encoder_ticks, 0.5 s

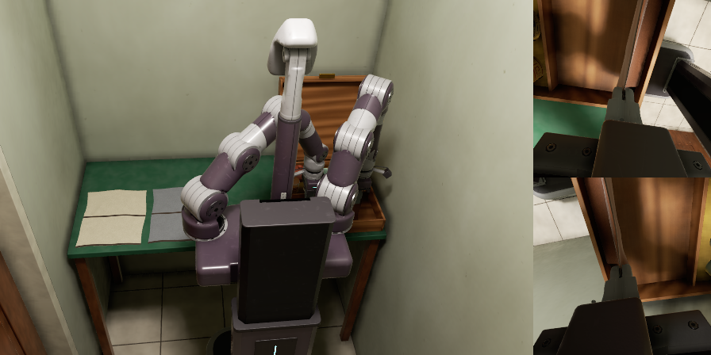R joints 35 25 22 124 -5 11 -120, 289 -355 128, -3 0 -100, 100 0 -3, 2. L joints -57 49 3 96 3 33 -35, 292 -183 128, -3 0 -100, -100 0 3, 2. Torso joints 732. Base. Camera -942 195 1350, 74 -13 -66, -12 -99 6
2446,2332,2295,3456,1987,2171,686,2,1396,2601,2082,3141,2077,2424,1653,2,732,0,0,2048

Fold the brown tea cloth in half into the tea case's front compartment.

2438,2349,2296,3439,1986,2171,695,0,1405,2614,2083,3129,2084,2424,1639,0,732,0,0,2048
